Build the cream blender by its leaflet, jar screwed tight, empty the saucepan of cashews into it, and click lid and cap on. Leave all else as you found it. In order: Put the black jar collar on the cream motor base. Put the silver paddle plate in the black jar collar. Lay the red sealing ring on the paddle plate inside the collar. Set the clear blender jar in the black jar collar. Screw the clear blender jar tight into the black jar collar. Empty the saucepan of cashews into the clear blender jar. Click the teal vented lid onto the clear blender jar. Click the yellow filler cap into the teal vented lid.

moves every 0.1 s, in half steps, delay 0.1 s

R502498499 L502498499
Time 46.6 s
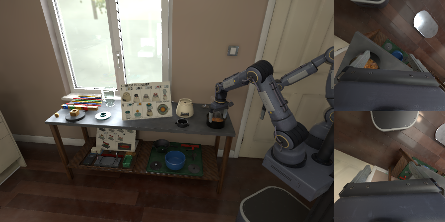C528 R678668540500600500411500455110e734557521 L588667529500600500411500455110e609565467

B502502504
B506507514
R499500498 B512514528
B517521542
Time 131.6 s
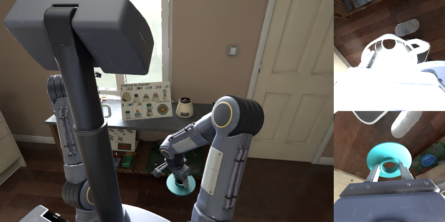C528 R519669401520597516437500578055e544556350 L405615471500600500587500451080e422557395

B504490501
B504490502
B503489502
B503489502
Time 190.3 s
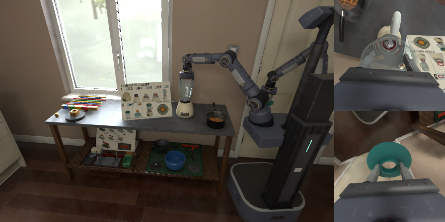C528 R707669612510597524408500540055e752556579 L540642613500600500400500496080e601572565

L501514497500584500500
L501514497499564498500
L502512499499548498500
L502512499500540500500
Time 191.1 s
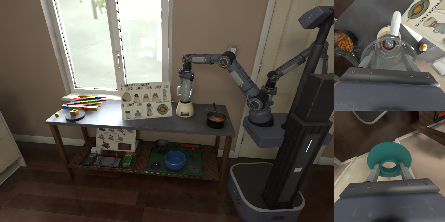C528 R707669612510597524408500540055e752556579 L540642614500600500430500571080e598573563

L502514499499526498500
L502514499500520500500
L502498499500498500500
hold
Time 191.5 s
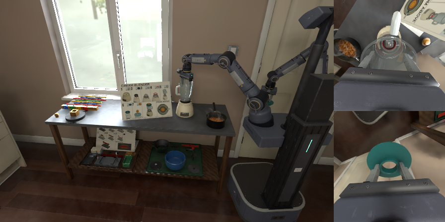C528 R707669612510597524408500540055e752556579 L540642614500600500440500580080e598573562

L501498497
hold
hold
L502498499500502500490
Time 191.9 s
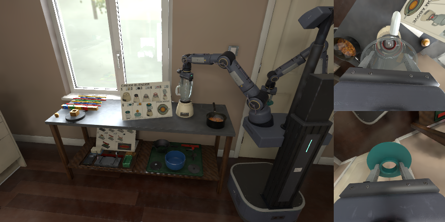C528 R707669612510597524408500540055e753556579 L540642614500600500438500579080e598573562

L502498499500502500490
L502498499500500500490
hold
L503494498
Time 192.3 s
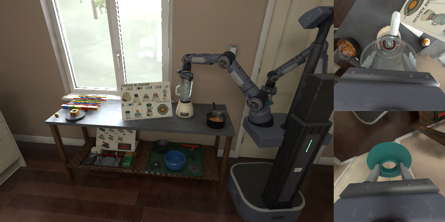C528 R707669612510597524408500540055e753556579 L539642614500600500439500579070e598573562

L503472498
L503446498
L503426498501500502500
L508420497504496502500
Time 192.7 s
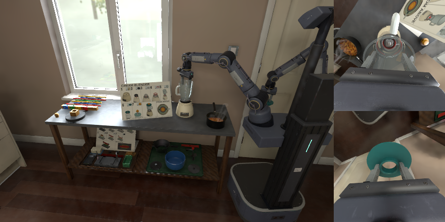C528 R707669612510597524408500540055e753556579 L540637614500600500439500579070e599572562

L527424498508492505500
L551436495510486508496
L583458489512478512500
L605482487517472516492
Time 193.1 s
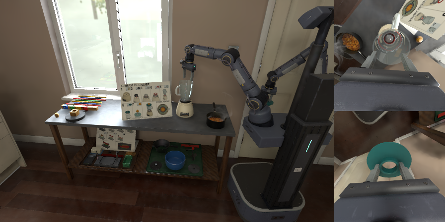C528 R707669612510597524408500540055e752556579 L544623613496600504435494576070e605566558

L615510485519468519500
L620530485521464522495
L614546483519462526500
L609556482517460527500
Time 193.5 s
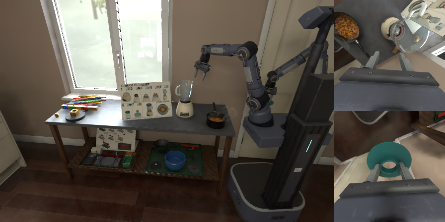C528 R707669612510597524408500540055e752556579 L567623611480597515422476557057e621554538

L601562485515460528495
L591568484512460528500
L581570483511462526500
L574576483510464527500
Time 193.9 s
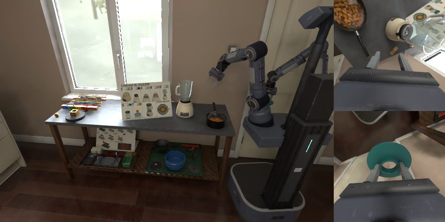C528 R707669612510597524408500540055e752557579 L587636608457589516417454531052e627553528

L570580485508464528500
L568592484506464529500
L566604485504462530497
L557612486503466528500e484566710
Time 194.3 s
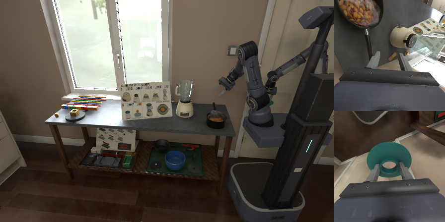C528 R707669612510597524408500540055e752556579 L602653605437577507423437508052e620555545

L545608489503472524500
L530588488501480516500
L520562490501486509500
L509532495
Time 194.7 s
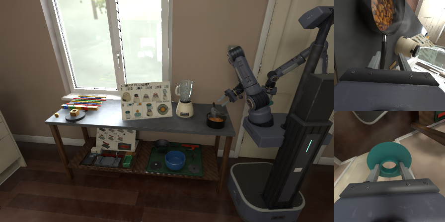C528 R707669612510597524408500540055e752556579 L611676602424564494436423493049e620573587

hold
L501502497500498500500
hold
hold
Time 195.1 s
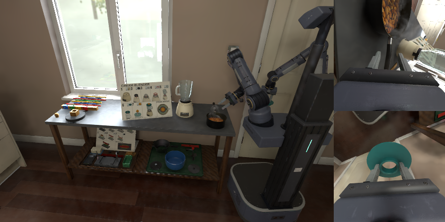C528 R707669612510597524408500540055e752556579 L612678602423564492437423491049e621574589

L492506498500498507500
L480516498502494522500
L471524499504490533500
L468526498505490539500
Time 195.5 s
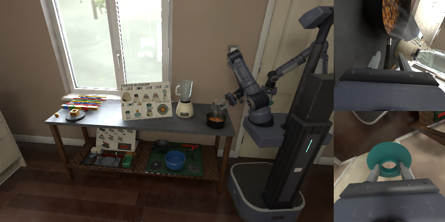C528 R707669612510597524408500540055e752556579 L610680602419559491442419489049e622578593

L467524497505490539500
L467522497505490539500
L469516496503490536500
L471512495504492533500
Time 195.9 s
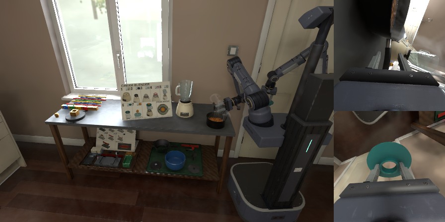C528 R707669612510597524408500540055e752556579 L603685602407535486467407483049e628592607

L471508492503494531500e509558530
L474504492503494528500e515550524
L482500494503494520500e519532516
L493498497502498511500
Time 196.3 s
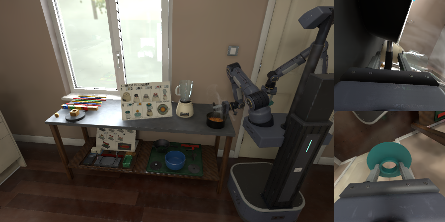C528 R707669612510597524408500540055e752556579 L597688601403514481490403480049e631605614

L499498498
L499500498500500500460
L502500499499500498460
L501498497500500500460
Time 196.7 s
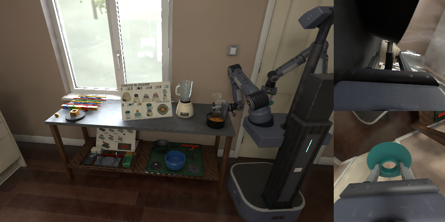C528 R707669612510597524408500540055e752556579 L596688601402510480495402479049e633606615

L501498497500500500500
L501498497500500500460
L502498499500500500466
hold
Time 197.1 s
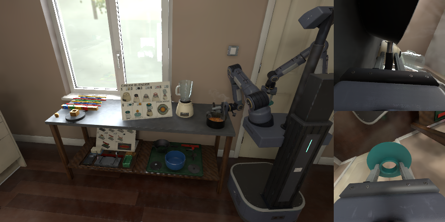C528 R707669612510597524408500540055e752556579 L596688600402510480494402479019e633606615

hold
hold
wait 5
L502472499
L502448499e513444483
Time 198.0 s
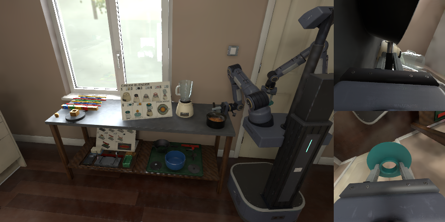C528 R707669612510597524408500540055e752556579 L596688600402510480494402479019e633606615

L500420500498504501500e526418470
L500404500494506501500
L499396503497510502500
L500398504497512502500
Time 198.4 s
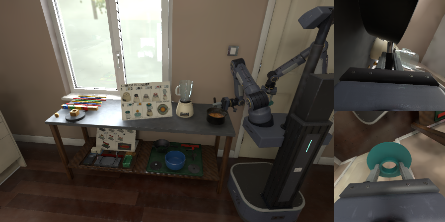C528 R707669612510597524408500540055e753557579 L596674601402511483493403476019e636591609

L498400508498514501500
L498398508498516501500
L497402511498516501500
L497402514499518503500
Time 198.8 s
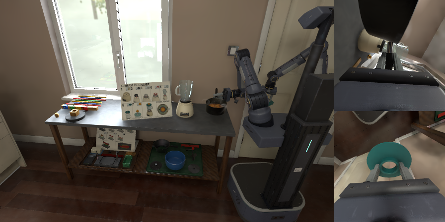C528 R707669612510597524408500540055e753557579 L595654603401512493490404475019e635572593

L494400518501518502500
L494402520500518500500
L491402524500520500500
L490402530501522502500
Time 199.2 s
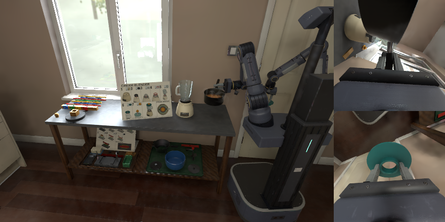C528 R707669612510597524408500540055e753557579 L594632607401514508485405474019e630557565

L488404531501522502500
L487406536501520502500
L484406543500520500500
L482412547498520501500
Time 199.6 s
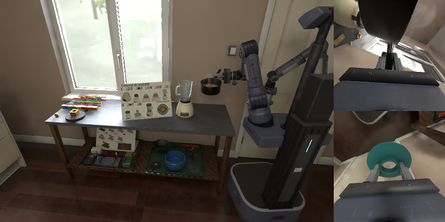C528 R707669612510597524408500540055e753557579 L591616613404514522480406473019e626554548

L479418553499520503500
L476426560499520503500
L469438568498518501500
L467448577498518501500
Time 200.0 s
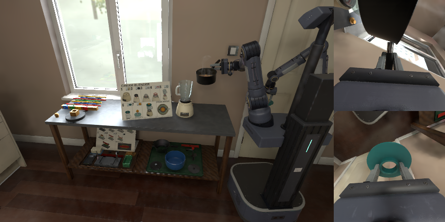C528 R707669612510597524408500540055e753557579 L586600624408515536475407474019e623554537

L465470580499516503500
L465490580499514503500
L470516570498512501500
L474530561498510501500
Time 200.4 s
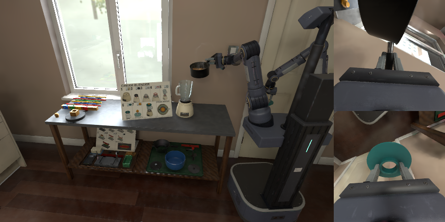C528 R707669612510597524408500540055e753557579 L578594640413515547470408475019e624554541

L483538541498508504500
L491534527498506504500
L497520511
hold
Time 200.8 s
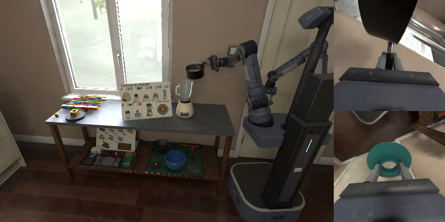C528 R707669612510597524408500540055e753557579 L574601650417515553468409475019e624554550

hold
L503494498494500506500
hold
hold
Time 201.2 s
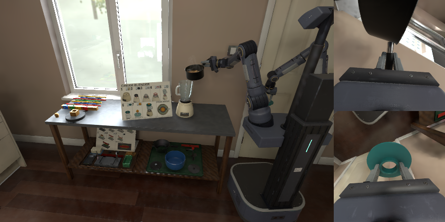C528 R707669612510597524408500540055e753557579 L574602651416516553468408476019e624555551

hold
hold
hold
L502494496
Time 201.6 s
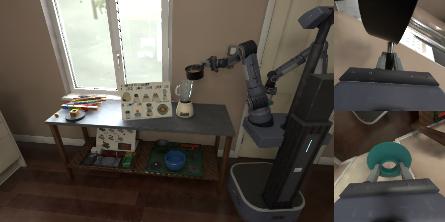C528 R707669612510597524408500540055e753557579 L574602651417516553468408477019e624555551

L501492494498500504500
L494478487507500496500
L487462480515500486500
L483454476516500483500
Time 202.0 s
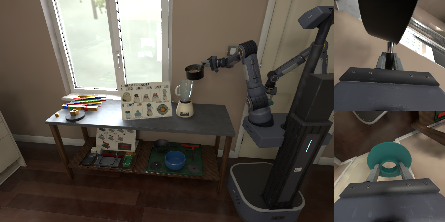C528 R707669612510597524408500540055e753557579 L573601650417517553465410474019e624554550

L482456478515500486500
L484460482517500485500
L485462483516498483500
L488466484514500484500
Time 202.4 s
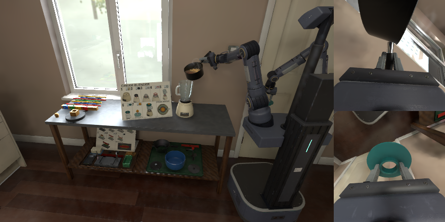C528 R707669612510597524408500540055e753557579 L568593646420522556450423461019e623554538

L491468485513500490500
L491470485513500490500
L492472486511500491500
L493474488509500492500
